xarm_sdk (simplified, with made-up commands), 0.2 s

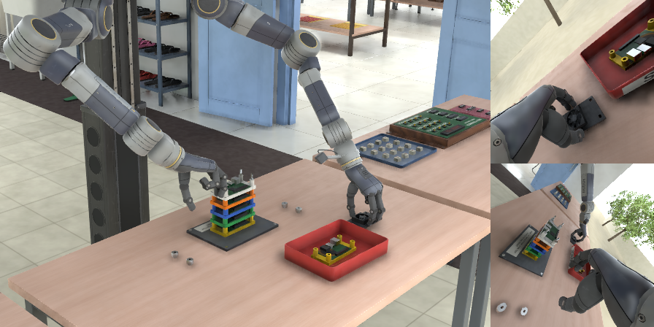R 455 -168 967, 19 16 -97, 15 97 19, 62, tips 15 8 124, 24 86 125, 6 85 125, -10 40 66, -22 39 59. L 605 278 821, 0 0 -100, -100 1 0, 47, tips 15 -16 124, 23 -78 126, 7 -78 125, -10 -40 67, -21 -39 60. Base. Camera 1613 -1261 1686, -64 68 -37, 72 69 1
right.set_servo_cartesian([455.4, -167.7, 967.3, 169.2, 9.2, 169.2])
right.set_gripper_position(552)
right.move_thumb(14.9, 8.1, 124.3)
right.move_index(23.7, 85.7, 125.2)
right.move_middle(6.3, 85.2, 125.0)
right.move_ring(-10.0, 39.9, 65.6)
right.move_little(-21.6, 39.4, 59.4)
left.set_servo_cartesian([605.3, 277.9, 820.5, 179.9, 0.0, -90.5])
left.set_gripper_position(420)
left.move_thumb(15.1, -15.5, 124.4)
left.move_index(23.4, -77.9, 125.5)
left.move_middle(6.5, -78.1, 125.2)
left.move_ring(-9.8, -40.5, 66.5)
left.move_little(-21.4, -39.0, 60.1)
base.move(0.0, 0.0, 0.0)

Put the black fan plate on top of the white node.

right.set_servo_cartesian([426.3, -172.2, 948.5, 173.8, 7.3, 186.9])
right.move_thumb(14.9, 8.4, 124.3)
right.move_index(23.7, 85.5, 125.2)
right.move_middle(6.2, 86.1, 125.0)
right.move_ring(-10.0, 39.9, 65.8)
right.move_little(-21.5, 39.6, 59.1)
left.set_servo_cartesian([605.1, 278.1, 820.6, 179.9, 0.0, -90.5])
left.set_gripper_position(422)
left.move_thumb(15.2, -15.2, 124.4)
left.move_index(23.4, -77.8, 125.6)
left.move_middle(6.6, -78.2, 125.2)
left.move_ring(-9.8, -40.5, 66.8)
left.move_little(-20.9, -38.3, 59.5)
base.move(0.1, 0.0, 0.0)
